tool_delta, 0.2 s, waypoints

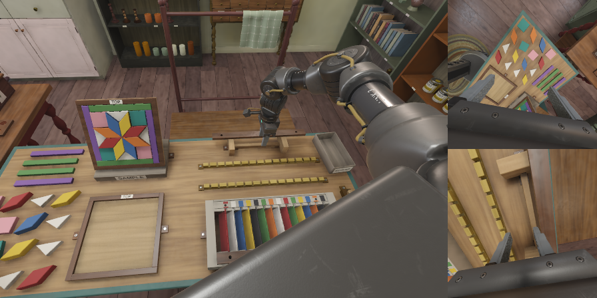R 186 708 591, -1 100 -1, -8 1 100, 44. L -684 371 206, 1 100 -1, -56 2 83, 110. Camera 803, 2 80 60, 100 -3 0

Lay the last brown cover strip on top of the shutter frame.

R498540506500500500500 L501501503500500500500
